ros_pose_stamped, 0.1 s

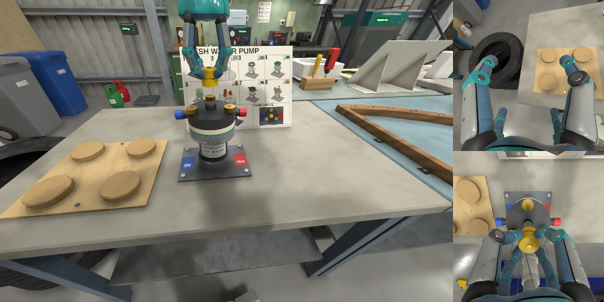R 480 -130 252, 0 -1 -100, -88 -47 0, 27, tips 0 -19 123, 20 0 122, 0 21 123, -21 0 122. L 451 312 284, 71 5 -71, 37 -88 30, 122, tips 0 68 123, 68 0 123, 0 -67 124, -68 0 123. Base. Head -23 39. Camera 155 -33 317, 72 -30 -63, -38 -92 0
right_pose: {position: {x: 0.4798, y: -0.1299, z: 0.2517}, orientation: {x: 0.857, y: -0.515, z: 0.001, w: 0.002}}
right_gripper: {position: 0.0270}
right_thumb: {thumb_x: 0.0000, thumb_y: -0.0192, thumb_z: 0.1226}
right_index: {index_x: 0.0204, index_y: 0.0000, index_z: 0.1224}
right_middle: {middle_x: 0.0000, middle_y: 0.0212, middle_z: 0.1228}
right_ring: {ring_x: -0.0207, ring_y: 0.0000, ring_z: 0.1221}
left_pose: {position: {x: 0.4506, y: 0.3125, z: 0.2839}, orientation: {x: 0.893, y: 0.236, z: 0.376, w: 0.070}}
left_gripper: {position: 0.1224}
left_thumb: {thumb_x: 0.0000, thumb_y: 0.0684, thumb_z: 0.1234}
left_index: {index_x: 0.0679, index_y: 0.0000, index_z: 0.1235}
left_middle: {middle_x: 0.0000, middle_y: -0.0674, middle_z: 0.1237}
left_ring: {ring_x: -0.0681, ring_y: 0.0000, ring_z: 0.1233}
base: {forward: 0.0000, left: 0.0000, turn_left: 0.000}
head: {pan: -0.395, tilt: 0.683}

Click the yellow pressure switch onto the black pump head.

right_pose: {position: {x: 0.4792, y: -0.1282, z: 0.2403}, orientation: {x: 0.857, y: -0.515, z: 0.001, w: 0.002}}
right_gripper: {position: 0.0120}
right_thumb: {thumb_x: 0.0000, thumb_y: -0.0061, thumb_z: 0.1165}
right_index: {index_x: 0.0023, index_y: 0.0000, index_z: 0.1134}
right_middle: {middle_x: 0.0000, middle_y: 0.0012, middle_z: 0.1128}
right_ring: {ring_x: -0.0027, ring_y: 0.0000, ring_z: 0.1131}
left_gripper: {position: 0.1228}
left_thumb: {thumb_x: 0.0000, thumb_y: 0.0684, thumb_z: 0.1238}
left_index: {index_x: 0.0681, index_y: 0.0000, index_z: 0.1234}
left_middle: {middle_x: 0.0000, middle_y: -0.0668, middle_z: 0.1235}
left_ring: {ring_x: -0.0674, ring_y: 0.0000, ring_z: 0.1237}
